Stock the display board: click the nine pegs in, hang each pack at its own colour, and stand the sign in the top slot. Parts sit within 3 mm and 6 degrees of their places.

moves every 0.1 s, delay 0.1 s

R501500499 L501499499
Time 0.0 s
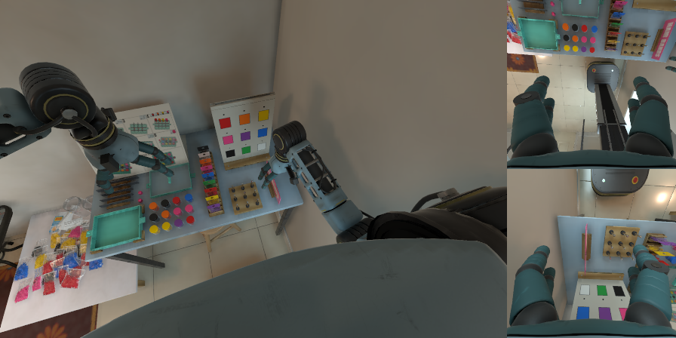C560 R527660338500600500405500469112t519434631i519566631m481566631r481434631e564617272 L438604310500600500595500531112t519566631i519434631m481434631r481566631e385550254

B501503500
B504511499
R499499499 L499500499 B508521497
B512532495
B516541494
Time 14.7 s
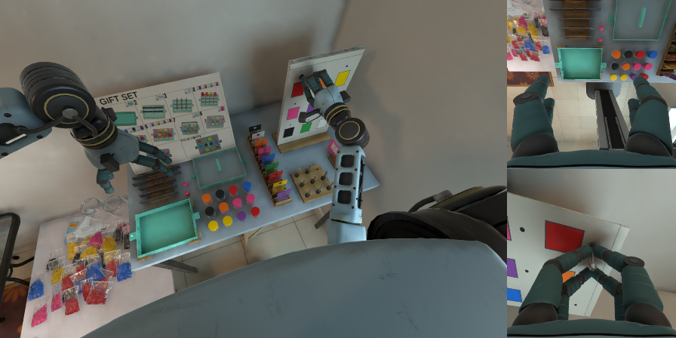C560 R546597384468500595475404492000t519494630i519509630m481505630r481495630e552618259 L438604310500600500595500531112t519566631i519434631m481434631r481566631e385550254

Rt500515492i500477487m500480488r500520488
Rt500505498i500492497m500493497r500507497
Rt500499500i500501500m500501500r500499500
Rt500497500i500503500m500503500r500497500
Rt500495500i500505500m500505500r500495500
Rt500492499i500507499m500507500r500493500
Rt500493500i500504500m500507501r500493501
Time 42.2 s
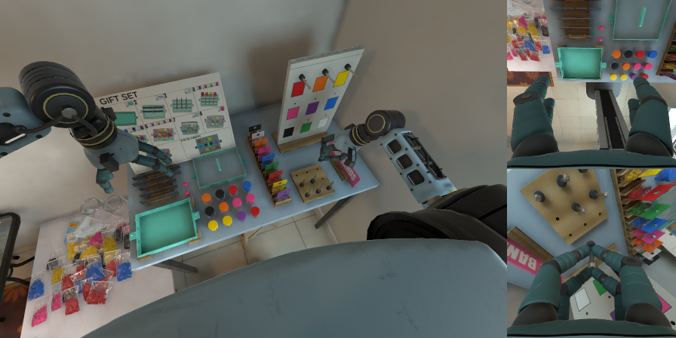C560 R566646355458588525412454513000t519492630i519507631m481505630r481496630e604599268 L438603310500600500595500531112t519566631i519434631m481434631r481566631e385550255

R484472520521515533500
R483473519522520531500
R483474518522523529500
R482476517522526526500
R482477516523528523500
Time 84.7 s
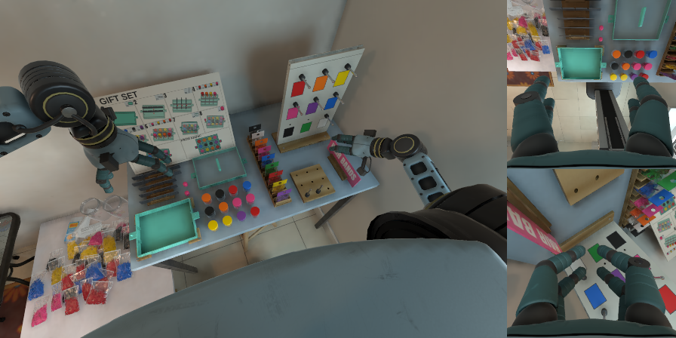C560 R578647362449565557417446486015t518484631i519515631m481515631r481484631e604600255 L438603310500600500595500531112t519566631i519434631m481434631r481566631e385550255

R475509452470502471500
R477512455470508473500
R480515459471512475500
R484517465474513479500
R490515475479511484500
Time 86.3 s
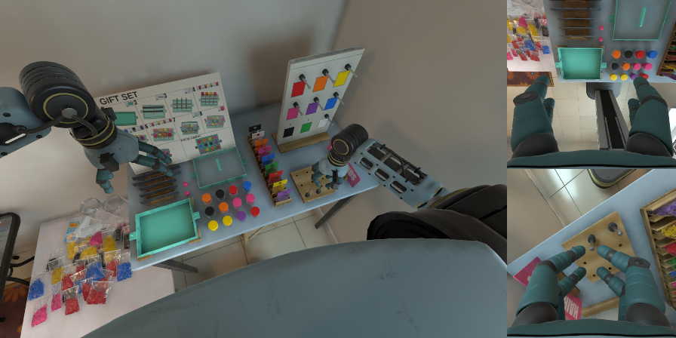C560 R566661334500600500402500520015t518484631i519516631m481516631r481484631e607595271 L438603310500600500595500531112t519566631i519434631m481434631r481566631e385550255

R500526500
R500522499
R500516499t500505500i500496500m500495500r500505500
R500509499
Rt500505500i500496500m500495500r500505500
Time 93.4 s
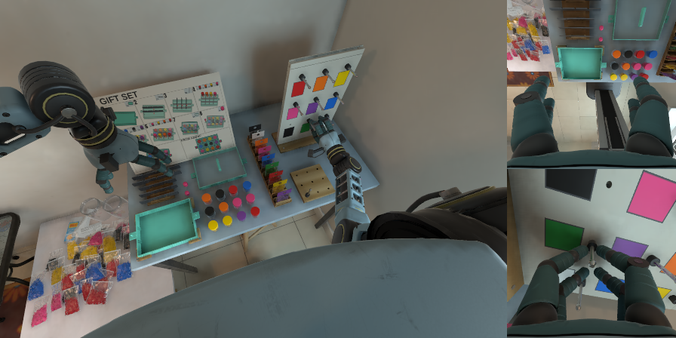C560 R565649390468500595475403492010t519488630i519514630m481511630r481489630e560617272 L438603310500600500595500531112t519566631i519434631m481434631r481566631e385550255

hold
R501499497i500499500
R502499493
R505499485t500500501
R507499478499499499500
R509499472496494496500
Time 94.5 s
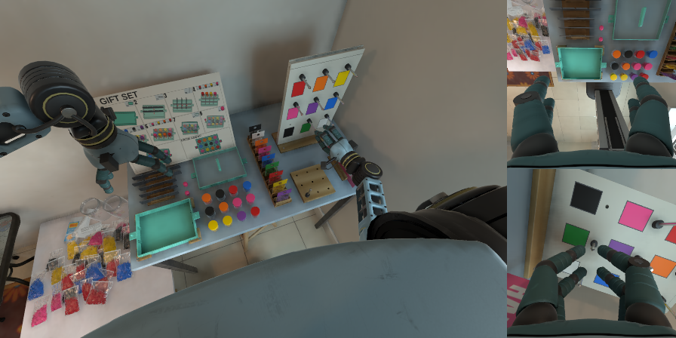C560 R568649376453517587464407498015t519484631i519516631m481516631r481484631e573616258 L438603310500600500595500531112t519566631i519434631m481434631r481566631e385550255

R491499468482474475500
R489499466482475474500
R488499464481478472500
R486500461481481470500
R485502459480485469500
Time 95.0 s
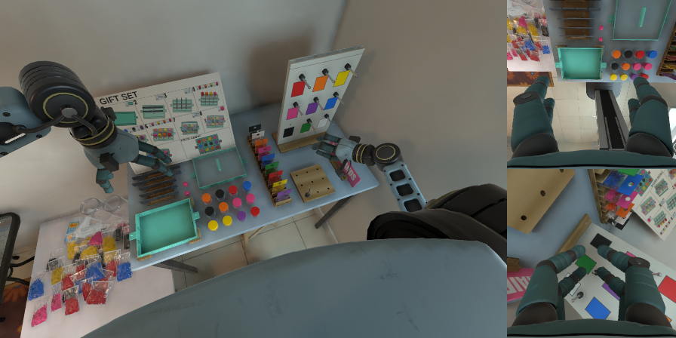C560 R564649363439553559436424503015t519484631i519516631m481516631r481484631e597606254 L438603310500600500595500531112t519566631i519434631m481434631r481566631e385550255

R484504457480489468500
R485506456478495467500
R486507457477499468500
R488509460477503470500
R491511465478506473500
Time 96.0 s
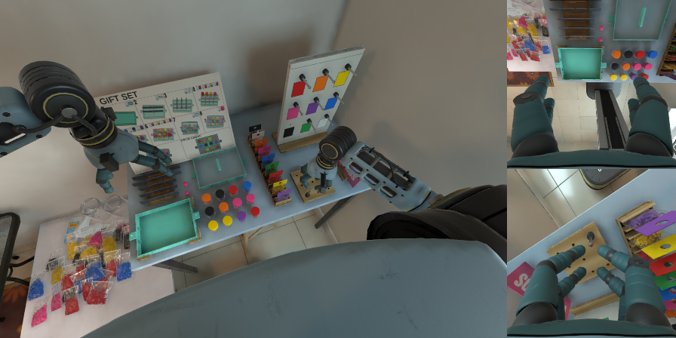C560 R555657330499600501402499520015t519484631i519516631m481516631r481484631e604599271 L438603310500600500595500531112t519566631i519434631m481434631r481566631e385550255

R500500499499500500500
hold
hold
R500502499
R500507500
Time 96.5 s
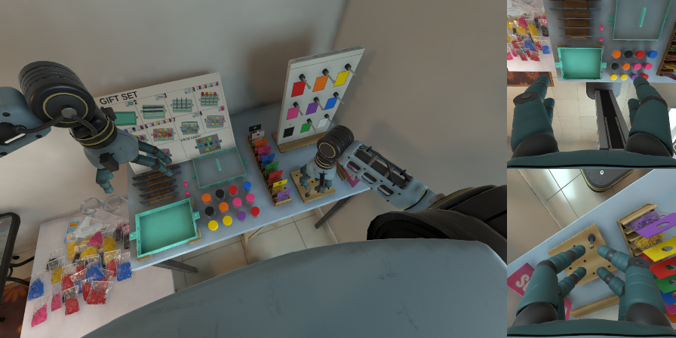C560 R555658330500600500402500520015t519484631i519516631m481516631r481484631e604599272 L438603310500600500595500531112t519566631i519434631m481434631r481566631e385550255

R500514500
R500520501
R500525500
R500526499
R500521499
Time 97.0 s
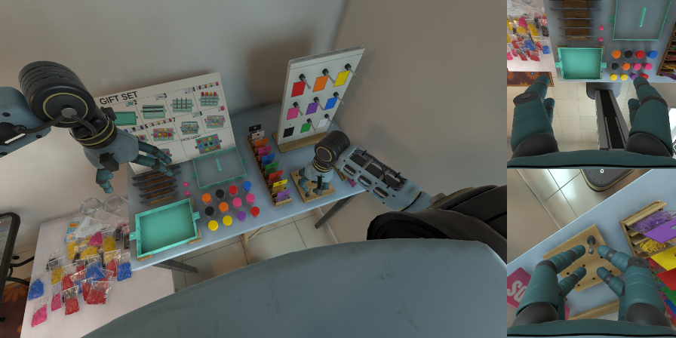C560 R555663331500600499402500520015t519484631i519516631m481516631r481484631e602600272 L438603310500600500595500531112t519566631i519434631m481434631r481566631e385550255

R500515499t500506500i500495500m500496501r500505500
R501509499
R500505499t500506500i500495500m500495500r500505500
Rt500506500i500495500m500494500r500505500
Rt500506500i500495500m500494500r500505500
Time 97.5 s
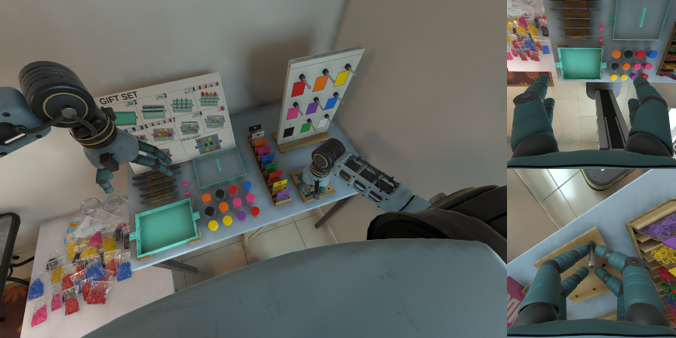C560 R555671331500600500402500520006t519489632i519512631m481513632r481488631e601602271 L438603310500600500595500531112t519566631i519434631m481434631r481566631e385550255

R500500499t500501499i500499500m500494500r500505500
Rt500506497i500493497m500495498r500505498
Rt500514493i500481490m500485491r500515491
R500499499t500520489i500472483m500475483r500525484
R500496499t500522487i500469480m500473481r500527481
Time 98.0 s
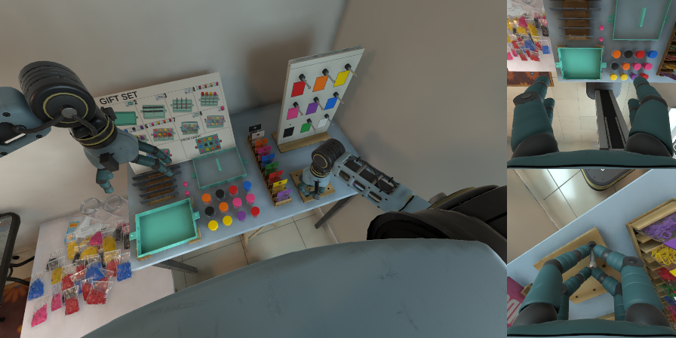C560 R555671331500600500402500520001t519493631i519510631m481506631r481494630e600602271 L438603310500600500595500531112t519566631i519434631m481434631r481566631e385550255

R500491499t500521488
R500480500501500501500r500526482
R500470502503499502500t500518490i500472483m500477485r500523485e508494498
R499464507507498507500t500512494i500481490m500485492r500515492e512490493
R498464514512496513500t500513494i500478489m500483491r500517491e515488487
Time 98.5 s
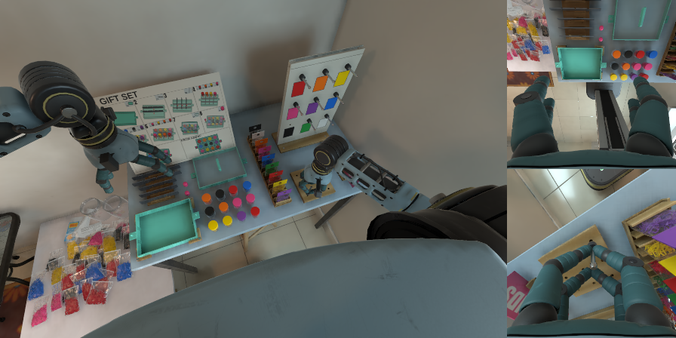C560 R555665331499600501402499519000t519494631i519509631m481505630r481495630e602600271 L438603310500600500595500531112t519566631i519434631m481434631r481566631e385550255

R497471523517494521500t500516492i500475486m500480488r500520488e516488480
R496479531522494527500t499518491i500473484m500477486r500523486
R497485537524497531500t499519489i500470481m500475483r500525483
R498489540524501533500t500520489i500469480m500473482r500526483
R499492540523506533500
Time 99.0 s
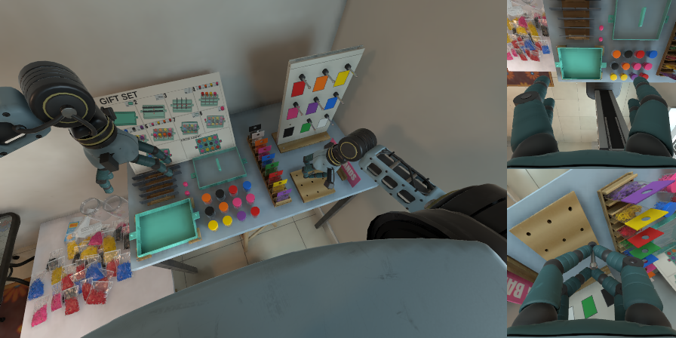C560 R552654342468591524407465508000t518494631i519509631m481505630r481495630e608597262 L438603310500600500595500531112t519566631i519434631m481434631r481566631e385550255

R500494539522511533500
R500495537521517532500
R500496534520521530500
R499498530520524528500
R498499528520526527500
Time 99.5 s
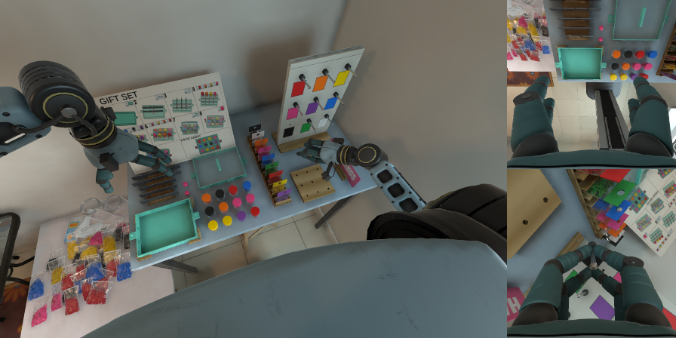C560 R551650360438554557435424502000t519494631i519509631m481505630r481495630e598605255 L438603310500600500595500531112t519566631i519434631m481434631r481566631e385550255

R496500526519528525500
R494501525519529523500
R492502523517526519500
R490502520514522516500
R490501516509515511500
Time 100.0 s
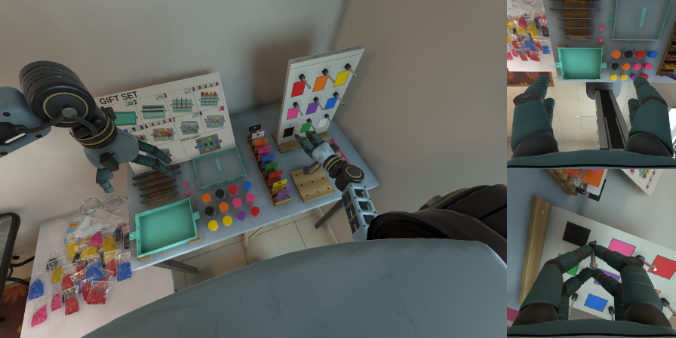C560 R551649373456512589467406496000t519494631i519509631m481505630r481495630e567617252 L438603310500600500595500531112t519566631i519434631m481434631r481566631e385550255

R492501511505509506500
R496500506t500517491i500471482m500477485r500523485
R499500502501502501500t500511495i500480489m500485492r500515492
Rt500509496i500484492m500489494r500511494
hold
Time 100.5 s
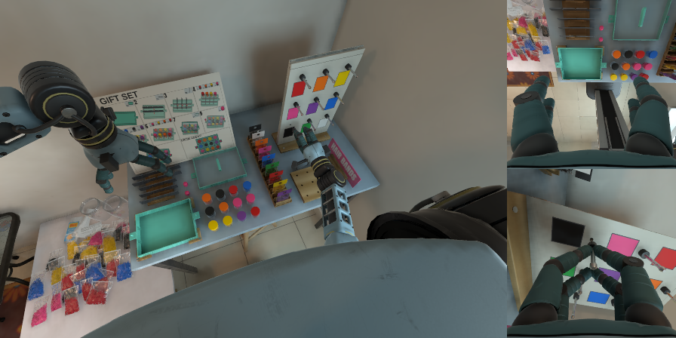C560 R549649378468500595475403492000t519494631i519509631m481505630r481495630e554618257 L438603310500600500595500531112t519566631i519434631m481434631r481566631e385550255

hold
R499499501
R498500503
R497500506
R496500507
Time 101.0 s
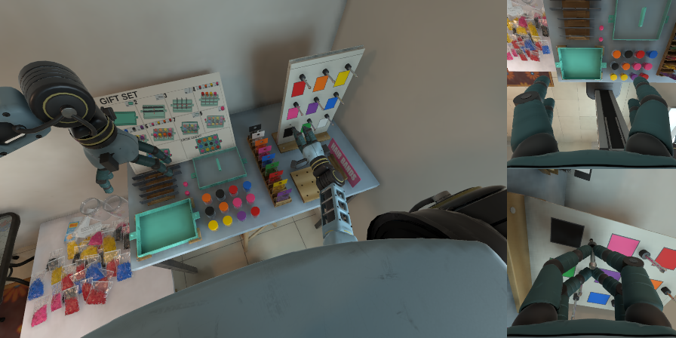C560 R548649379468500595475403492000t519493631i519509631m481506630r481494630e553618257 L438603310500600500595500531112t519566631i519434631m481434631r481566631e385550255

R496500509
R496500509
R496500511
R496499512
R495499515t500510496i500482491m500487493r500513494
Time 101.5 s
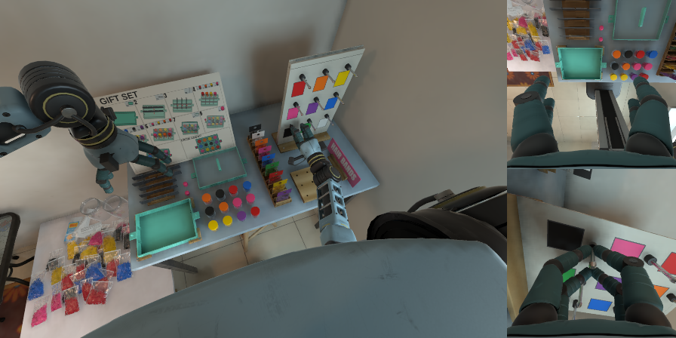C560 R547649383468500595476403492000t519493631i519509631m481506630r481494630e552618262 L438603310500600500595500531112t519566631i519434631m481434631r481566631e385550255

R494499517t500512495i500479489m500484491r500516492
R494499517t500516492i500477488m500481489r500519489
Rt500517491i500475486m500478487r500522487
R497499507t500519490i500472484m500476485r500524485
R499499502t500521488i500469481m500473482r500526482
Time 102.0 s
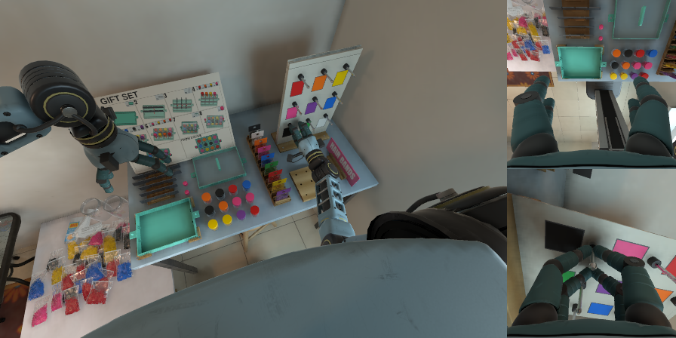C560 R545650387467500594476403492000t519494630i519509630m481505630r481495630e552618267 L437603311500600500595500531112t519566631i519434631m481434631r481566631e385550257

R500499498
R501498496
R501498496r500526483
hold
hold
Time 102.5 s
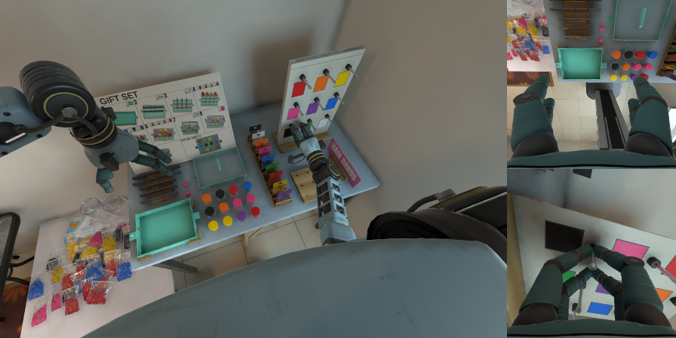C560 R546649384468501595475403492000t519494630i519509630m481505630r481495629e552618262 L438603310500600500595500531112t519566631i519434631m481434631r481566631e385550254

hold
hold
R500499498
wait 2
R501499498
Rt500518491i500474485m500477486r500523486
R501499497t500508497i500488495m500490495r500510495
Rt500499500i500501500m500501500r500499500
R501499497t500497500i500503500m500504500r500496500
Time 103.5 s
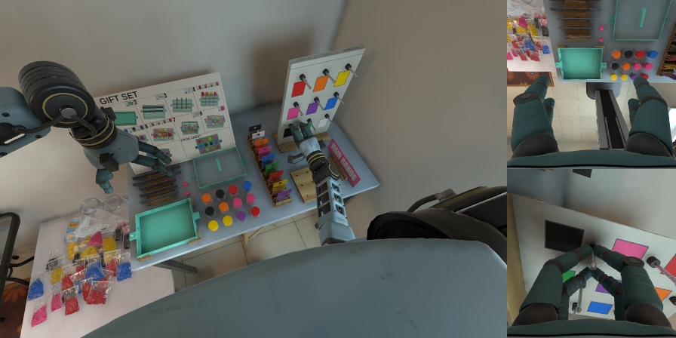C560 R546649384468500595475403492000t519494631i519509631m481505630r481495630e552618263 L438603310500600500595500531112t519566631i519434631m481434631r481566631e385550254

R501499497t500496500i500504500m500506500r500494500
Rt500492499i500507499m500508500r500492500
Rt500493500i500504500m500507501r500493501
Rt500496500m500505501r500495501
hold
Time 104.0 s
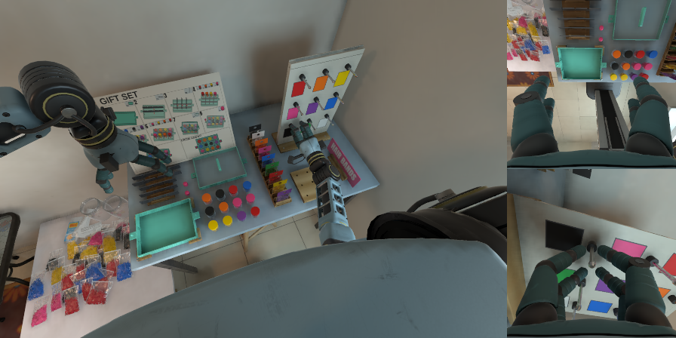C560 R546649384468500595475403492014t519485631i519516631m481514630r481486630e552618262 L438603310500600500595500531112t519566631i519434631m481434631r481566631e385550255

R501499497
R502499493
R505499484
R508499475500499499500t500496500i500504500m500504500r500496500
R511499468497496495500t500484500i500515500m500516500r500484500
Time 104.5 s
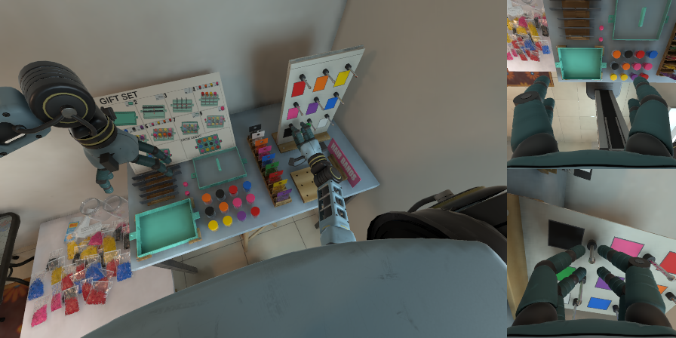C560 R547649381468500595475403492016t519484631i519516631m481516631r481484631e552618260 L438603310500600500595500531112t519566631i519434631m481434631r481566631e385550255

R511498464494491489500t500480500i500520500m500520500r500480500
R508497463490485483500
R504496464487480477500
R500496465486477474500
R497495466485475472500
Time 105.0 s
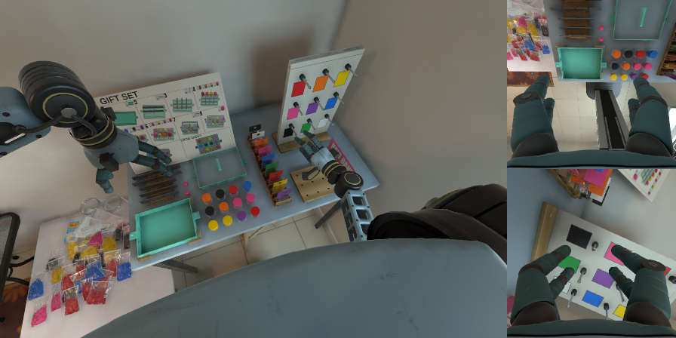C560 R550649365454522586455411498056t519464631i519536631m481536631r481465631e568616246 L438603310500600500595500531112t519566631i519434631m481434631r481566631e385550255

R495495465485474471500
R493495465486473470500
R493496462487473470500
R491496460488473469500t500497500i500503500m500503500r500497500
R488497454491474468500
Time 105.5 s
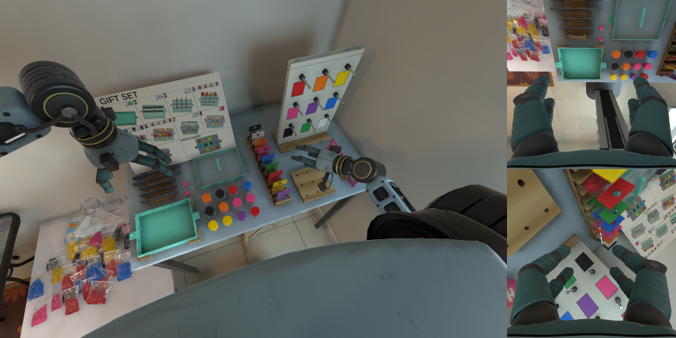C560 R547648349444561556423437491057t519463631i519537631m481536631r481464631e596604244 L438603310500600500595500531112t519566631i519434631m481434631r481566631e385550255

R485498449494476467500
R480504442498481467500e509490494
R476509438502486468500m500501500e496498482
R475515443506493473500e483506472
R476520453509498478500
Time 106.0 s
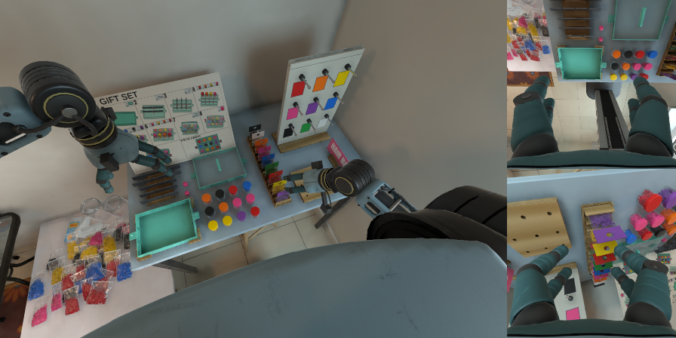C560 R539650324467586539408479468062t519461631i519539631m481539631r481461631e603598243 L438603310500600500595500531112t519566631i519434631m481434631r481566631e385550255

R481520469508501485500
R487516484506502491500
R493510494503502495500
hold
R500501499
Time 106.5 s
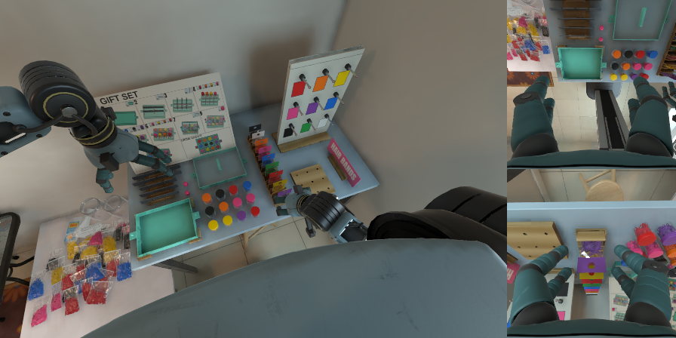C560 R533657315484587547405500468062t519461631i519539631m481539631r481461631e594602234 L438603311500600500595500531112t519566631i519434631m481434631r481566631e385550255

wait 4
R501500499
hold
hold
hold
R500503502
R499507506
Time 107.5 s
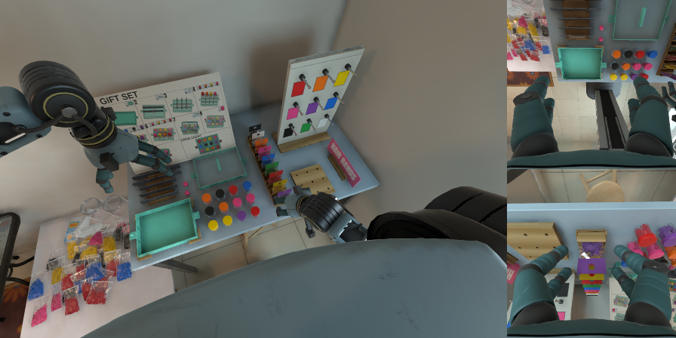C560 R533657315485587547405500469062t519461631i519539631m481539631r481461631e594602233 L438603310500600500595500531112t519566631i519434631m481434631r481566631e385550255

R497515508
R497520509
R498520506
R499517503t500505500i500495500m500495500r500505500
R500511500
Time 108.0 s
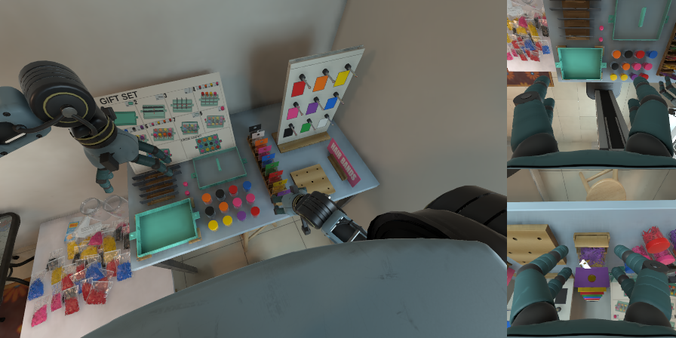C560 R532664318485587547405500469062t519461631i519539631m481539631r481461631e592605236 L438603310500600500595500531112t519566631i519434631m481434631r481566631e385550255

R500506499t500505500i500495500m500495500r500505500
Rt500505500i500495500m500495500r500505500
Rt500505499i500492499m500492499r500508499
Rt500518496i500473493m500473493r500527493
Rt500507499i500490498m500489498r500511498
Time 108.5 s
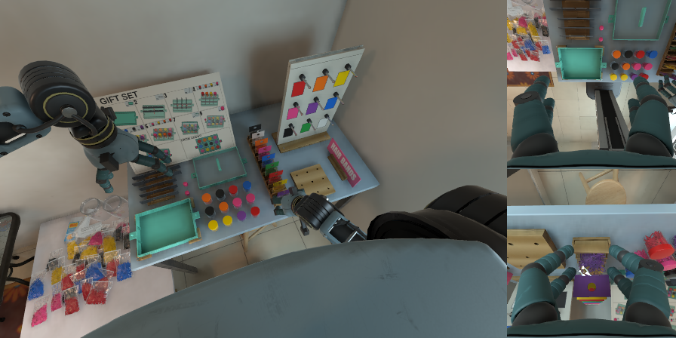C560 R532667318485587547405500469043t519470630i519530631m481531631r481469631e591605237 L438603310500600500595500531112t519566631i519434631m481434631r481566631e385550255

R501497499t500496501i500506501m500501500r500499500
R501493499r500499501
R500485499r500499501
R500477500
R501468501498500501500m500499500r500501500
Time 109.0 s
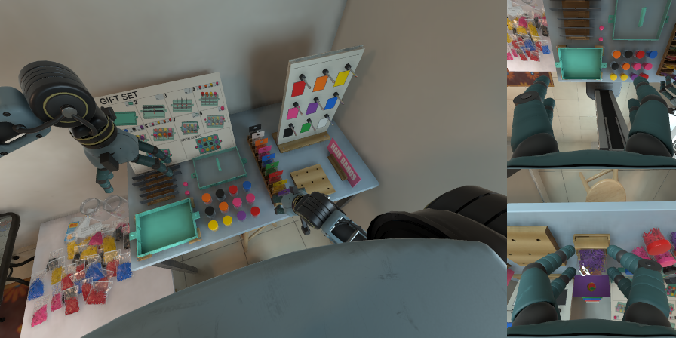C560 R532664318485587547405500469044t519470631i519530631m481532631r481468631e592605237 L438603310500600500595500531112t519566631i519434631m481434631r481566631e385550255

R504460503495500502500e506499508
R511453510490500504500m500498501r500502500e508502519
R519450518485500505500e508505533
R529452529482499506500e507507546
R536456539481499506500r500502500e505507555
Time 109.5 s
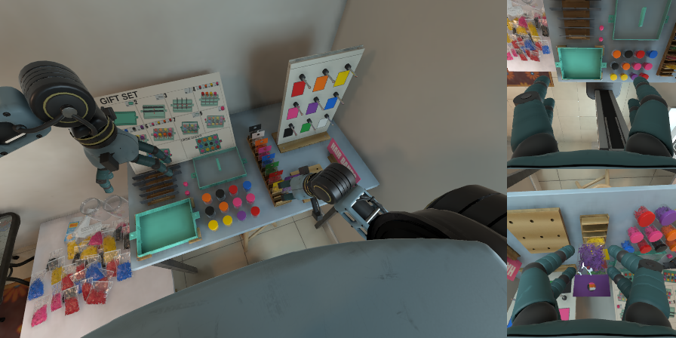C560 R535648321481591538405493469045t519469631i519531631m481532632r481468631e595605242 L438603311500600500595500531112t519566631i519434631m481434631r481566631e385550255

R541464548485499505500e504503558
R542471554490500503500m500497499r500503499e504498556
R542479559498500501500e505494549
R539484561505501499500
R535490563512501496500
